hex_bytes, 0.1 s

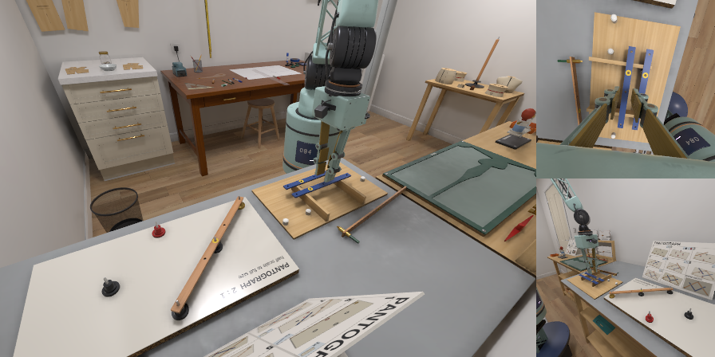R 191 417 634, -1 100 -1, -53 0 85, 30. Base. Camera 512, 2 58 81, 100 -3 0

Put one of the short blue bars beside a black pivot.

7FD803817800800800D48800800800
